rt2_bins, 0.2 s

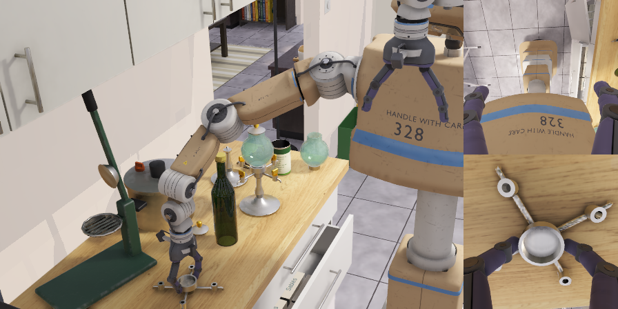R 314 -580 32, 0 0 -100, -99 16 0, 50, tips 0 -33 147, 0 34 147. L 281 -42 606, 0 0 -100, 0 -100 0, 126, tips 0 75 146, 0 -74 147. Base. Camera 1366 188 1082, -77 -44 -46, -47 88 -6

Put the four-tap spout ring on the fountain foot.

0 128 131 142 128 128 126 189 128 142 123 128 107 121 128 128 128 128 128 128 0 128 128 128 128 128 128 128 128 128
